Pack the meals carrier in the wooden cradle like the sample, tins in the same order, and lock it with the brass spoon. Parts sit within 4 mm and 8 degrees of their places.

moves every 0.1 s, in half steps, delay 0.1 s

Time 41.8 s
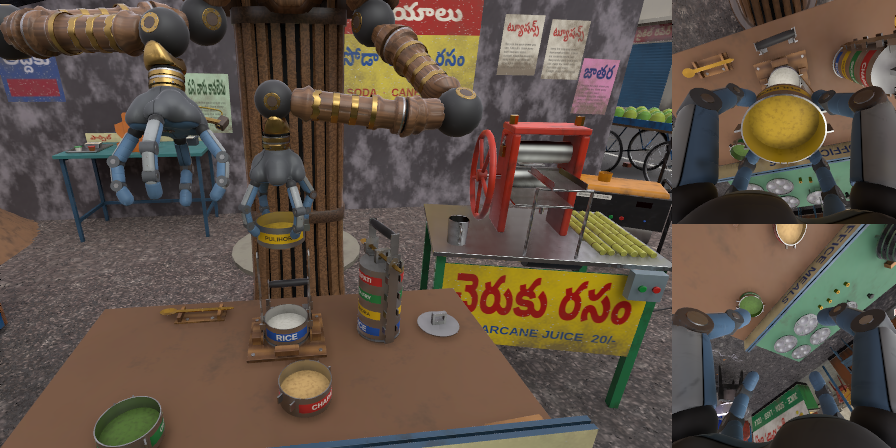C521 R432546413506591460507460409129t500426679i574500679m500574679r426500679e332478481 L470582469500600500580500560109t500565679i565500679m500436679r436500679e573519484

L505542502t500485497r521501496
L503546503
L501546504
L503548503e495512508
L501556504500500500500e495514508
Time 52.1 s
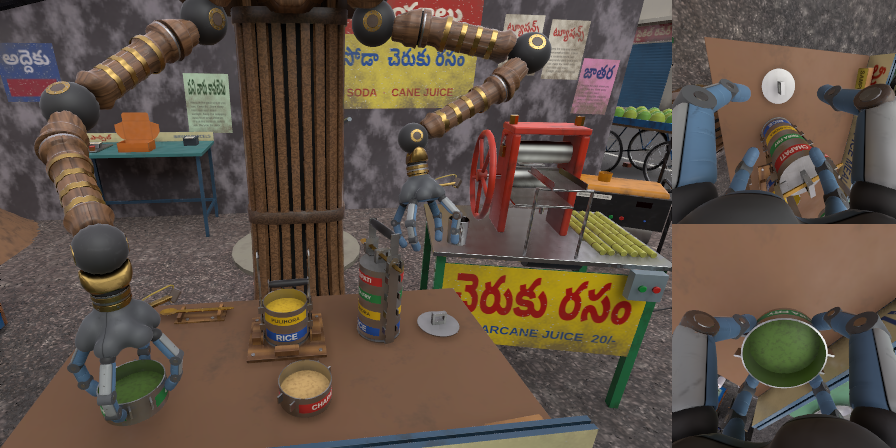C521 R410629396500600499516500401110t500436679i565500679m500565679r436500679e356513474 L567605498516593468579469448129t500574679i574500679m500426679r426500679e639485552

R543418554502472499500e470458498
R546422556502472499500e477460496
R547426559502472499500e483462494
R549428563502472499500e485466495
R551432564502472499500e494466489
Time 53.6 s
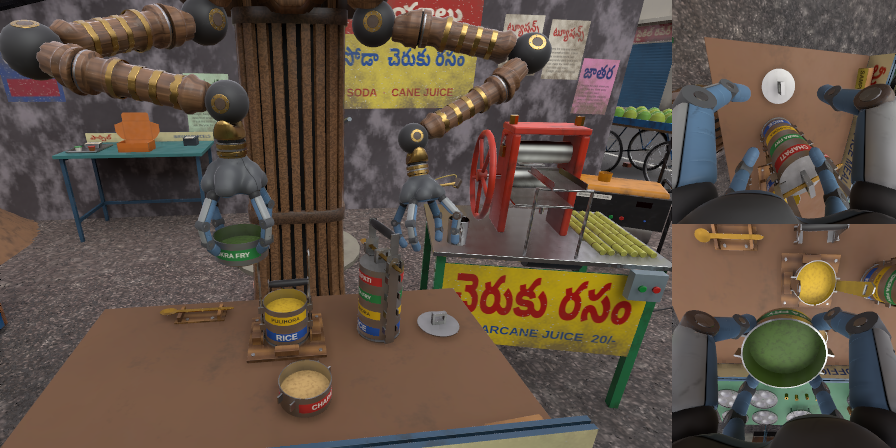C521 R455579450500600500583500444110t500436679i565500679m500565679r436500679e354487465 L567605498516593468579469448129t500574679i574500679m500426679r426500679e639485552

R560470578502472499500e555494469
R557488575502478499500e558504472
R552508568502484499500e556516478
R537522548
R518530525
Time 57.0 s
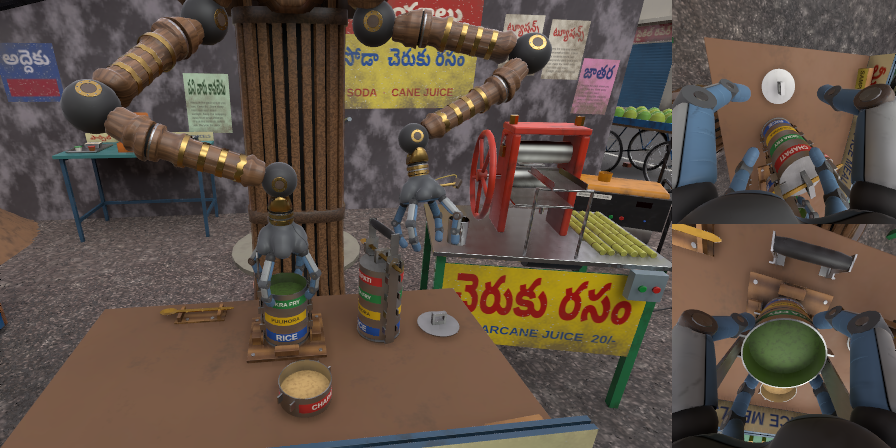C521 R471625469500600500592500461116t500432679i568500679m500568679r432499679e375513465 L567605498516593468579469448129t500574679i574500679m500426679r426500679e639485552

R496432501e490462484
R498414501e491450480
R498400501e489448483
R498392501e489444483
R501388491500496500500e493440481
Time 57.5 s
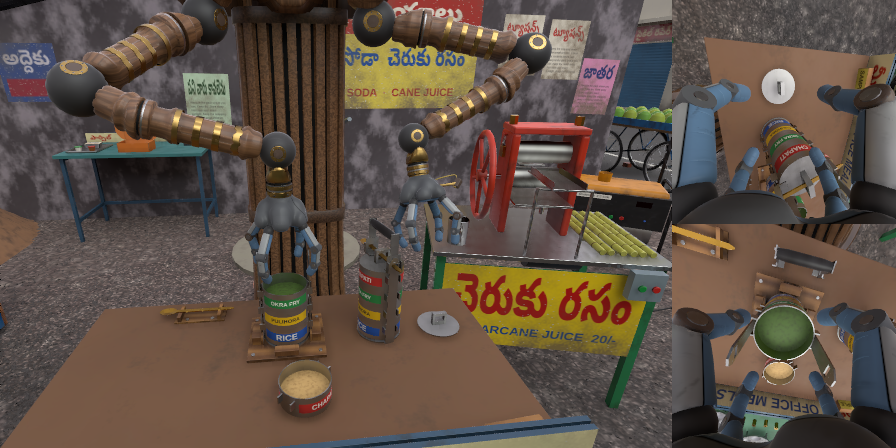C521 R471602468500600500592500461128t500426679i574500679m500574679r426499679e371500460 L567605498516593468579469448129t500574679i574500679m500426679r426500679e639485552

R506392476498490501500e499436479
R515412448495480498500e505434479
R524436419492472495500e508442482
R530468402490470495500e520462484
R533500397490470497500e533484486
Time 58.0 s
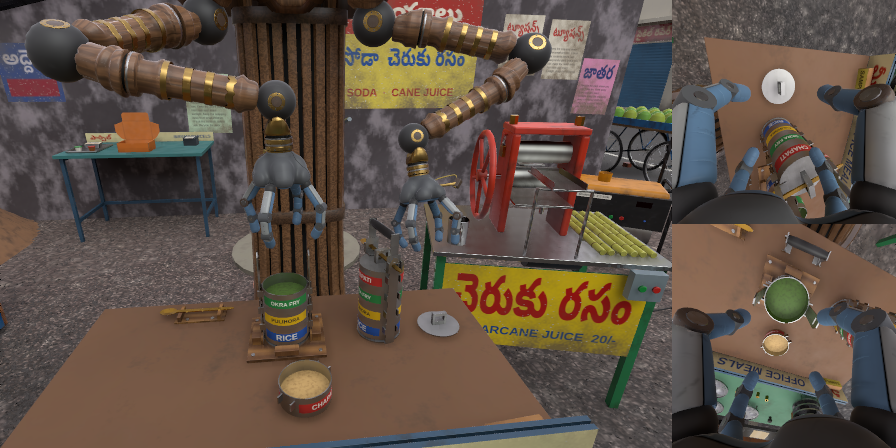C521 R475579454503600495597496478129t500426679i574500679m500574679r426499679e373485455 L567605498516593468579469448129t500574679i574500679m500426679r426500679e639485552

R531530399494470500500e540502488
R530554406496470499500e547516489
R524574421496470499500e549530493
R520588433496472501500e550542497
R514600446496472501500e551550500
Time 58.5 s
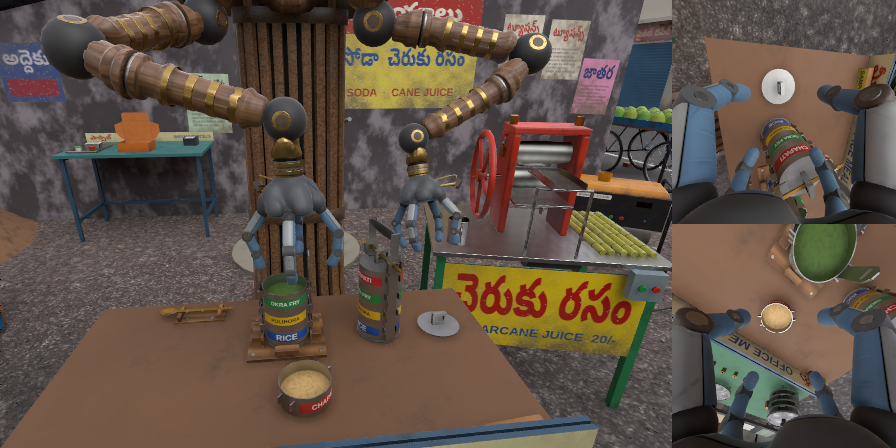C521 R484592428504600493600496507129t500426679i574500679m500574679r426499679e385490453 L568605498516593468579469448129t500574679i574500679m500426679r426500679e639485552

R511608460496470501500e551554505
R508612469501470504500e560558508
R504614477509470507500e572564512
R503612486508474505500e571562514
R502606493503478503500
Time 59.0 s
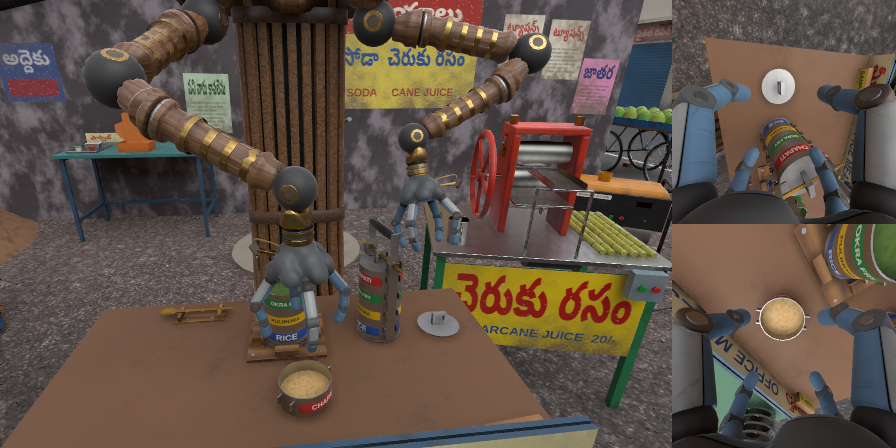C521 R487622418501600499594499535129t500426679i574500679m500574679r426499679e402505455 L567605498516593468579469448129t500574679i574500679m500426679r426500679e639485552

R497582499501488502500
R494556502498496501500
R495528504
R497510503
hold
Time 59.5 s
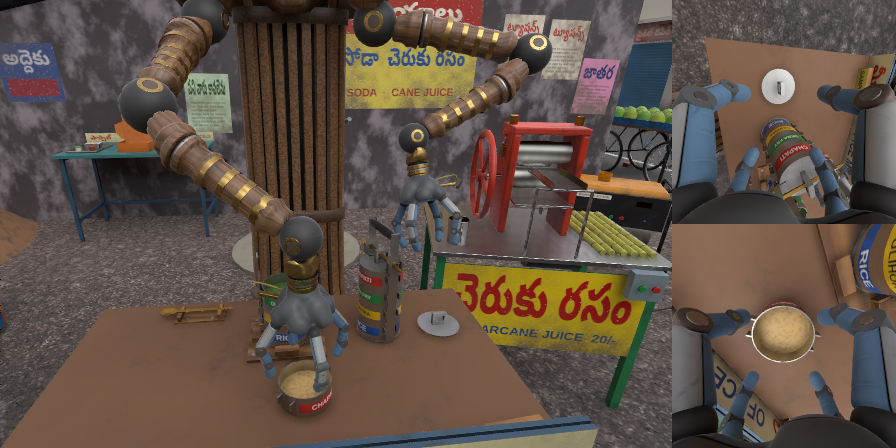C521 R487639417500600500591500542129t500426679i574500679m500574679r426499679e408513458 L567605498516593468579469448129t500574679i574500679m500426679r426500679e639485552

hold
R498516501
R496534501
R496544501
R496546501e531526516
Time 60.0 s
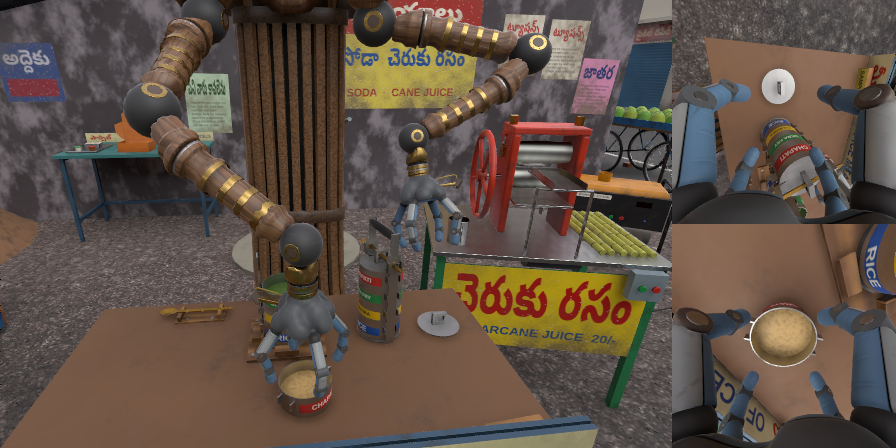C521 R487644417500600500591500542129t500426679i574500679m500574679r426499679e411518460 L567605498516593468579469448129t500574679i574500679m500426679r426500679e639485552

R496542501e531524514
R499534503e526524514
R499520503e519516510
hold
hold
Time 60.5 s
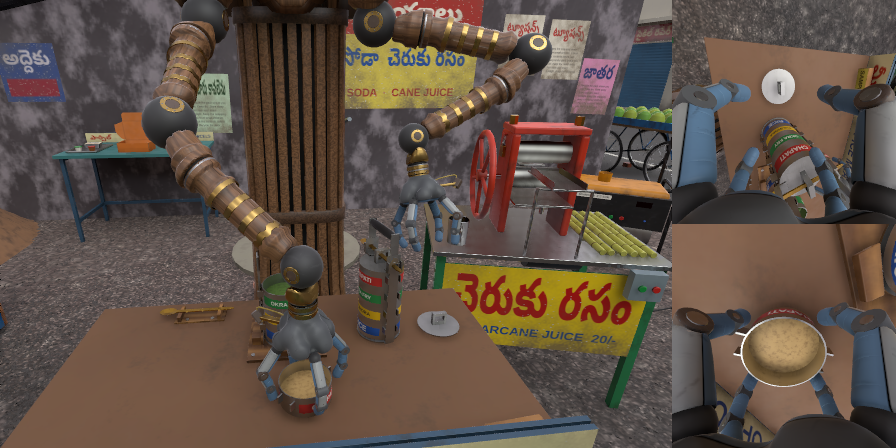C521 R487654416500600500591500542129t500426679i574500679m500574679r426499679e416522463 L568605498516593468579469448129t500574679i574500679m500426679r426500679e639485552

hold
Rt500505500i495500500m500495500r505501500
hold
Rt500505500i495500500m500495500r505500500
Rt500505500i495500500m500495500r505500500
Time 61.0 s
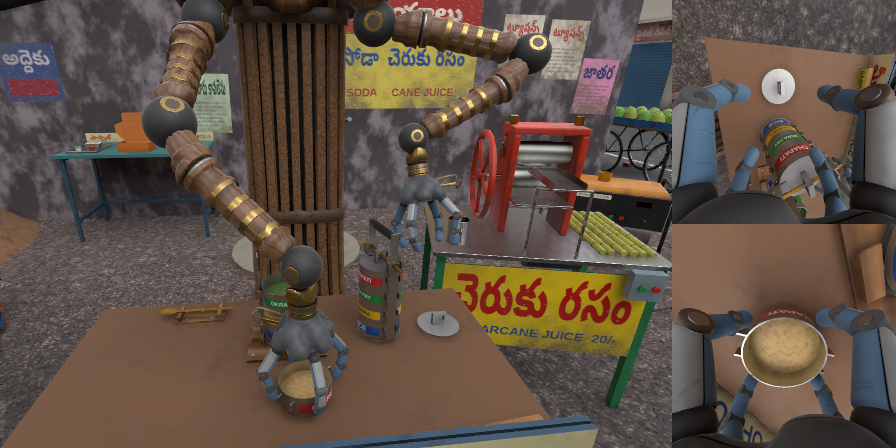C521 R487654417500600500591500542121t500430679i570500679m500570679r430500679e416522463 L567605498516593468579469448129t500574679i574500679m500426679r426500679e639485552

Rt500505500i495500500m500495500r505500500
Rt500505500i495500500m500495500r505500500
Rt500499500i500501500m500495500r505500500
Rt500502500i496500500m500496500r504500500
Rt500509499i487500499m500488499r512500499
Rt500515497i479500496m500481496r519500496
R497488503t500516497i477500496m500478496r522500496
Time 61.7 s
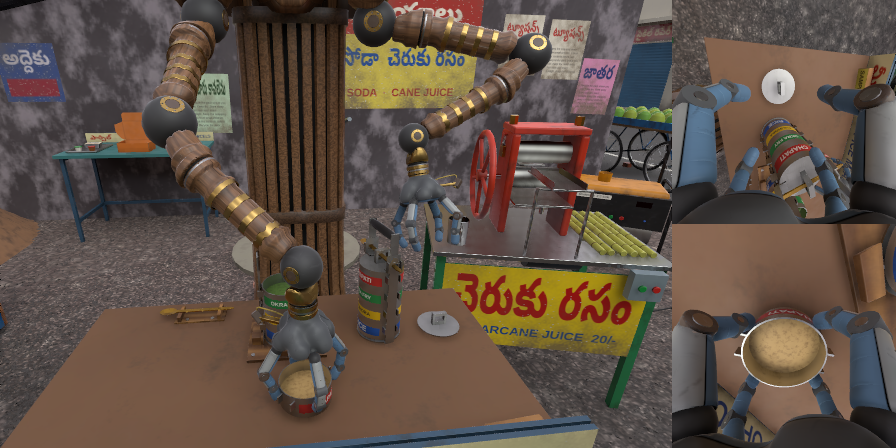C521 R487654417500600500591500542111t500434679i566500679m500565679r436500679e416522463 L567605498516593468579469448129t500574679i574500679m500426679r426500679e639485552

R497470503
R498446501
R498426501e475460477
R496412506500506500500e469448473
R495400508502516499500e463446475
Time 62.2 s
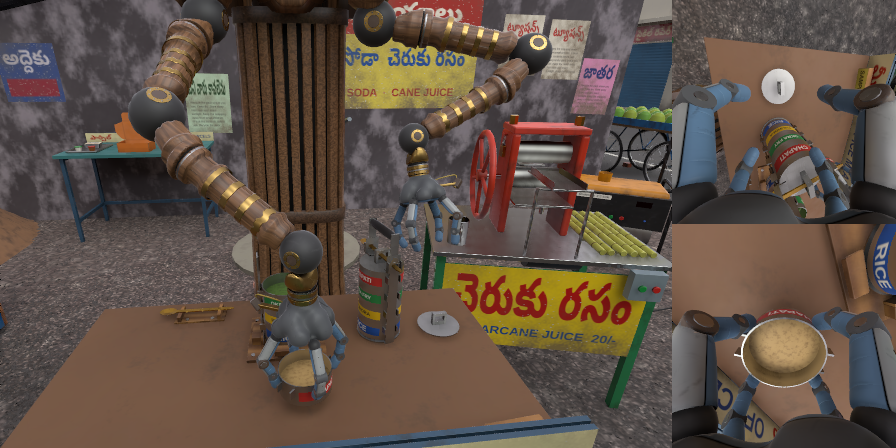C521 R487641417500600499591500542110t500435679i565500679m500564679r436500679e407513458 L567605498516593468579469448129t500574679i574500679m500426679r426500679e639485552

R494394513502522499500e460448478
R494392517502526499500e461448480
R490394525502528499500e462450484
R488394530502530499500e461446487
R486398537502530499500
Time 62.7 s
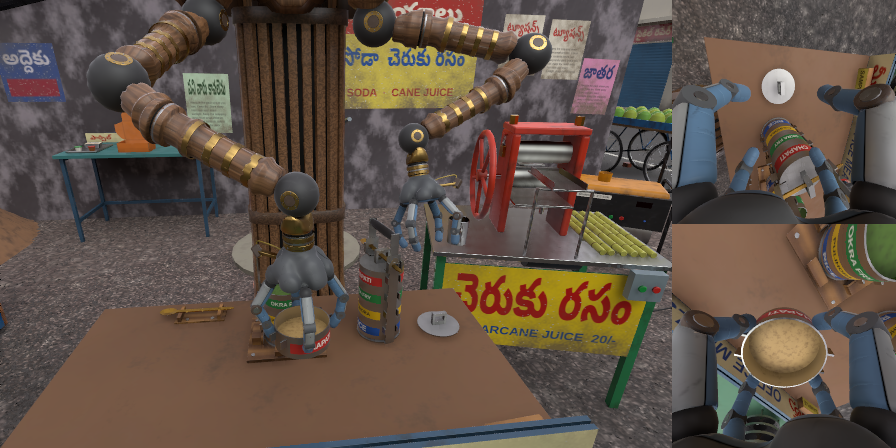C521 R486613422501600499598500519110t500435679i565500679m500564679r436500679e394497453 L567605498516593468579469448129t500574679i574500679m500426679r426500679e639485552

R485402546503528501500
R481408554503528501500e463460497
R480412561503530501500e461460499
R475420571503530501500e460464502
R474430580502528499500e463474505
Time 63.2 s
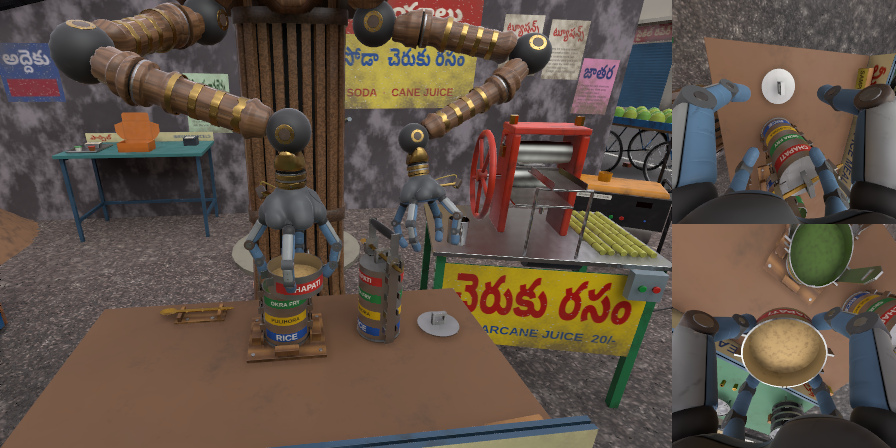C521 R481588436500600500600500491110t500435679i565500679m500564679r436500679e381485453 L567605498516593468579469448129t500574679i574500679m500426679r426500679e639485552

R470442588502528499500e462480507
R468454593503530501500
R468474593503526501500
R472496591503522501500
R475514573503516501500e486520509
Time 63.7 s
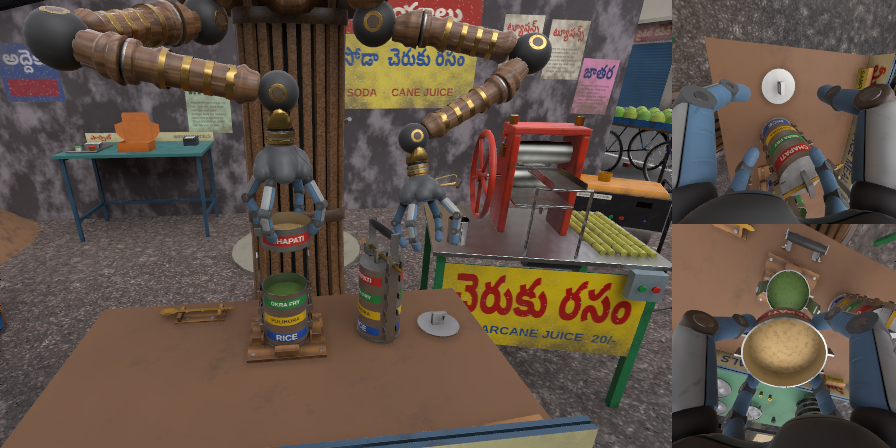C521 R474577460500600499594500465110t500435679i565500679m500564679r436500679e371485456 L567605498516593468579469448129t500574679i574500679m500426679r426500679e639485552

R485524546e494520506
R492522524e499518504
Ri478499496e500504500
hold
hold
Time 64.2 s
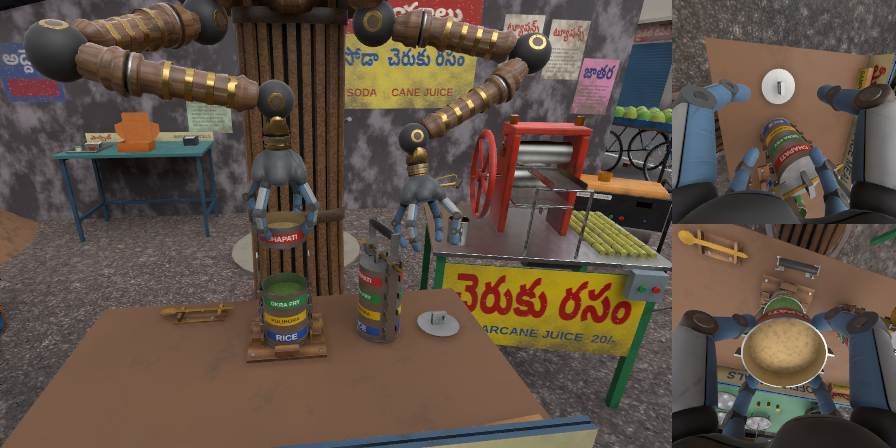C521 R471582468500600500592500461110t500435679i565500679m500564679r436500679e370487457 L567605498516593468579469448129t500574679i574500679m500426679r426500679e639485552

hold
R496516501
R496536499497500499500
R496546501
R497550503
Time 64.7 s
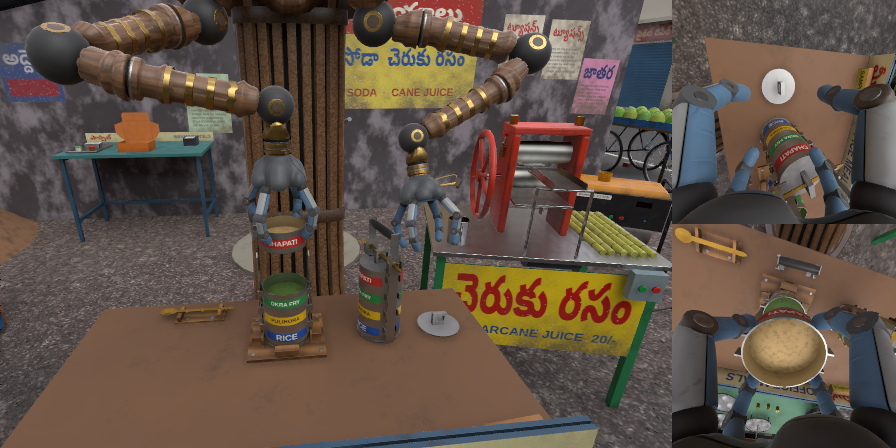C521 R471587468500600499592500461110t500435679i565500679m500564679r436500679e370492458 L567605498516593468579469448129t500574679i574500679m500426679r426500679e639485552

R497552503e508528505
R499554503e510526505
R499560503e511532507
R499564504e510538509
R497552503e509530507
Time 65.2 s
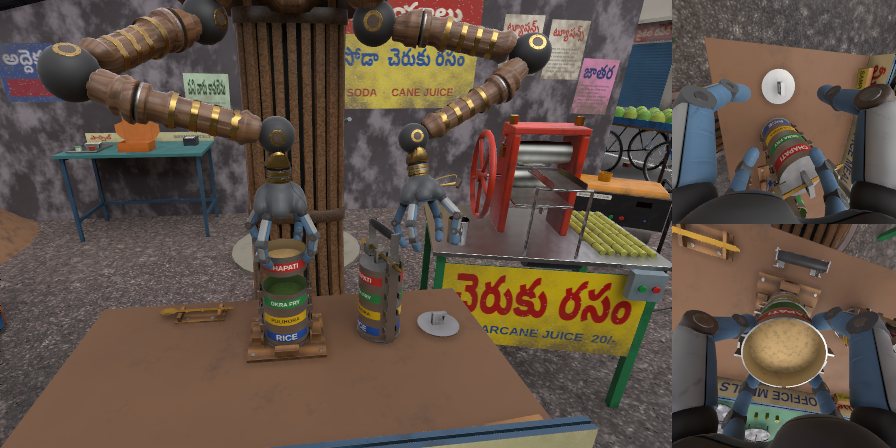C521 R471604468500600500592500461110t500435679i565499679m500564679r436500679e373501460 L567605498516593468579469448129t500574679i574500679m500426679r426500679e639485552

R497534503
R496520501
R498514501
R499508503
hold
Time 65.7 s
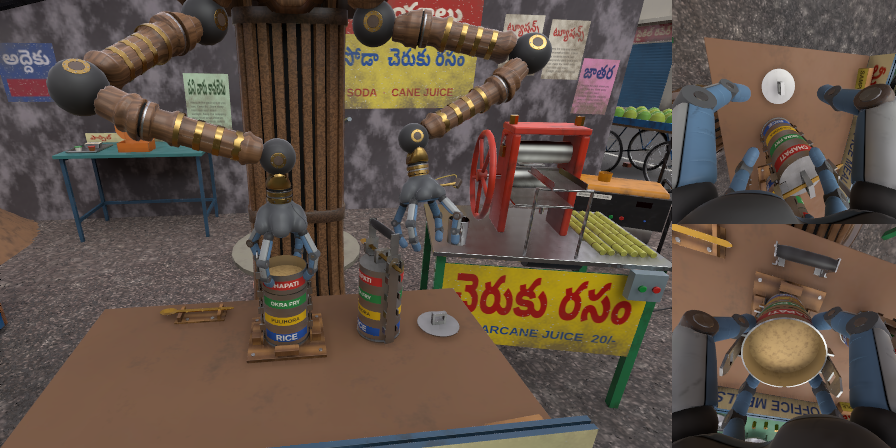C521 R471613468500600499592500461110t500435679i565500679m500564679r436500679e374505461 L567605498516593468579469448129t500574679i574500679m500426679r426500679e639485552

Ri478499496r521499496
hold
R496500501t500511498i483499497m500484497r516499497 Lt500497500i497500500m500503500r503500500
Rt500504499i494500499m500495499r505500499 Lt500491500i491500500m500508500r509500500
R496502501t500499500i501500500m500501500r499500500 Lt500488500i488500500m500512500r512500500
Rt500499500i501500500m500501500r499500500 Lt500488500i488500500m500512500r512500500
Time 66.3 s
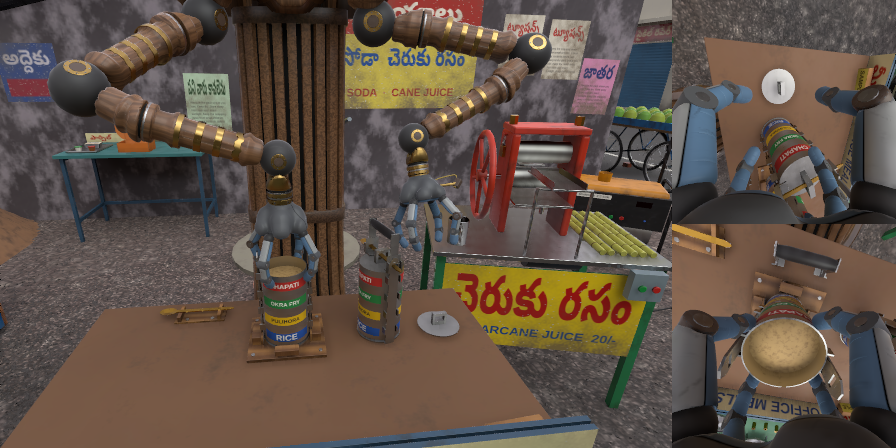C521 R471613468500600500592500461112t500434678i566500679m500565679r435500679e374505461 L567605498516593468579469448114t500566679i567500679m500432679r433500679e639485552

R499498503t500498500i502500500m500502500r498500500 Lt500488500i488500500m500512500r512500500
Rt500498500i502500500m500502500r498500500 Lt500488500i488500500m500512500r512500500
R498494501t500495500i505500500m500506500r494500500 Lt500488500i488500500m500512500r512500500
R496478501t500493500i507500500m500507500r492500500 Lt500488500i488500500m500513500r512500500
R497460503t500495500i505500500 Lt500488500i488500500m500513500r512500500
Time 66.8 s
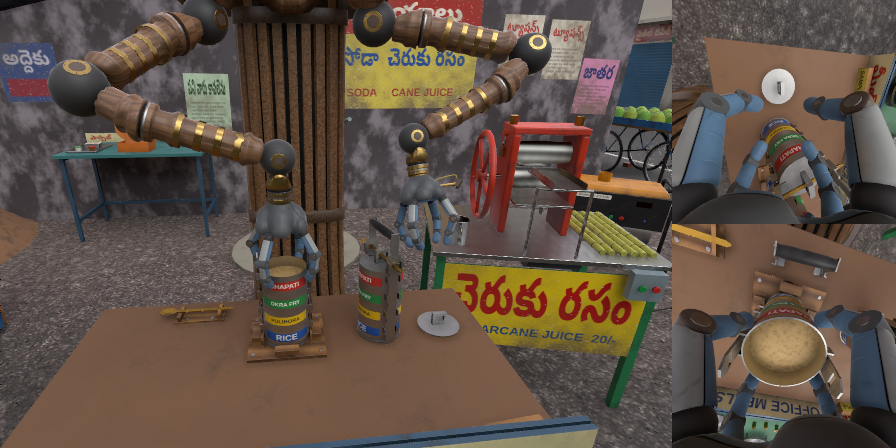C521 R471611468500600499592500461123t500428679i571499679m500571679r429500679e373504461 L567605498516593468579469448077t500547679i549500679m500450679r451500679e639485552

R497438503e496464489 Lt500495500i488500500m500512500r512500500
R496420501r499500500e493452486 Lt500495500i495500500m500506500r505500500
R490408502498494501500e484442487 Lt500499500m500501500
R480404503496486499500e478436491 Lt500494499i495500498m500506498r505500498
R455420504489474498500e454430502 Lt500498500i498500500m500502500r503500500
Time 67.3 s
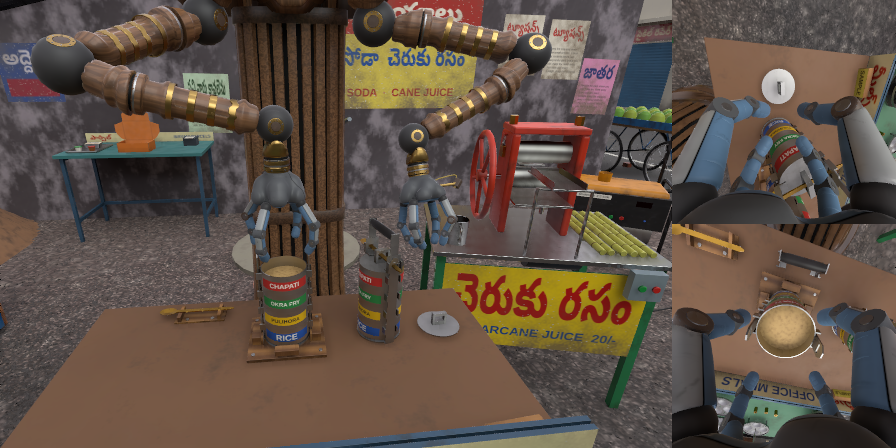C521 R469589468501600497594498465128t500426679i574499679m500574679r426500679e369490458 L568605498516593468579469448058t500539679i540500679m500461679r460500679e639485552

R429442503482464498500 Lt500496499i494500498m500507498r506500498
R410464505478458499500 Lt500501501i500500501m500499501r500500501
R402482506482456502500
R399500503486456507500e430438536 Lt500502500m500497501r498500501
R400514500487456511500e440440535 L502502499501500502500
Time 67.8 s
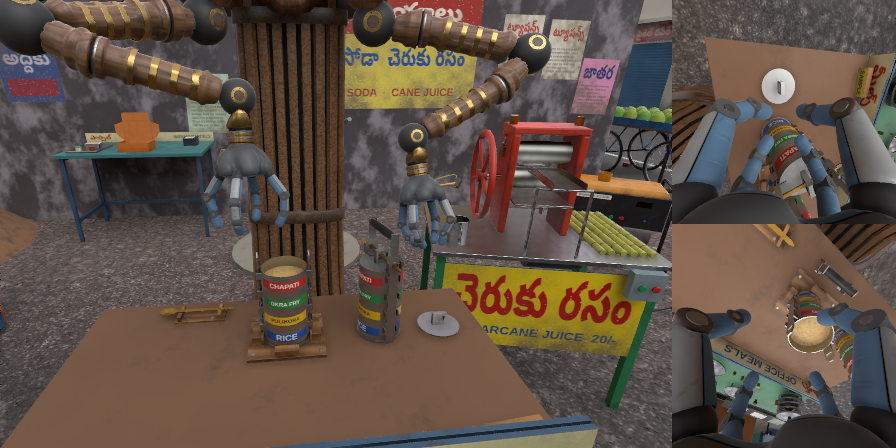C521 R446580469504598481600497505128t500426679i574499679m500574679r426500679e348472466 L567605498516593468579469448055t500538679i537500679m500463679r463500679e639485552

R403530501488458513500e450452533 L516512492502500506500e503498520
R408542504488458513500e460466530 L531526485507502512500e508496544
R418552504488458515500 L545542477511504524500e505496556
R429560503490460514500e474510522 L556554471514504531500e508488544
R448558502492466514500e468540529 L549552471514504531500e505480502
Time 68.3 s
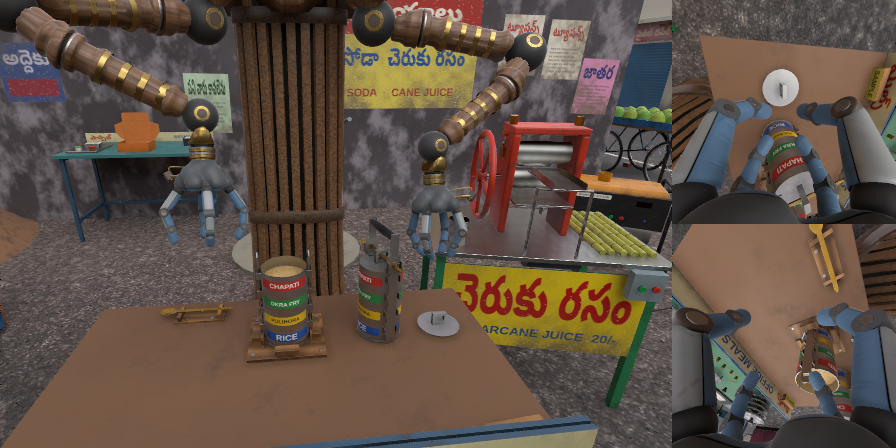C521 R422593469502596471589512545128t500426679i574499679m500574679r426500679e336466475 L576615493500597476582486444056t500538679i537500679m500462679r462500679e641484562

R465552502495474510500e470554530 L538546476512504528500e500472460
R473550501495478508500e474554529 L529544479510504526500e495464427
R473548501495480508500e477554530 L527542480509502524500e488460409
R480544503496482508500e479552531 L521538482509502520500e489488429
R489538504496484506500e483550530 L514536486508502516500e491520463
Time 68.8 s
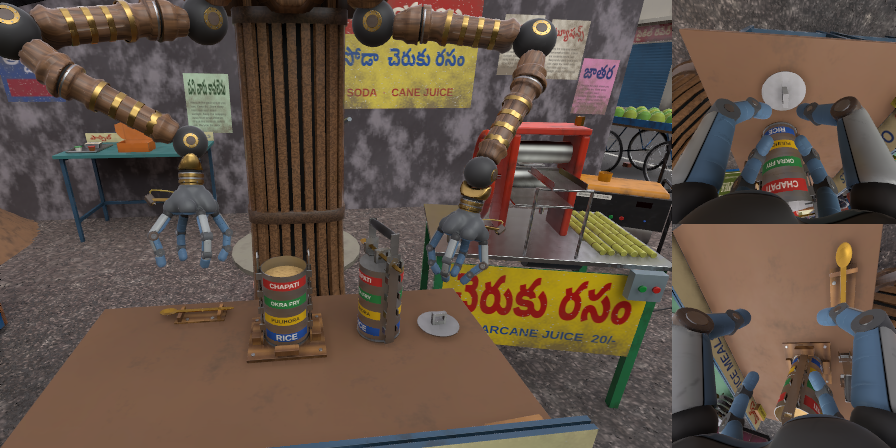C521 R414607469500595468575521563128t500426679i574499679m500574679r426500679e329481484 L584628486476596487580512442056t500538679i537500679m500462679r462500679e639477546

R491536505495486504500e487550528 L508538493506502517500e491544493
R491536505495488504500e487548528 L507536491505502515500e492564518
R491538503495490504500e488552532 L502536493505502515500e491580535
R494540502497494503500e492552531 L494538494504502511500e488584536
R496536501e499540520 L490534497503500508500e485570524
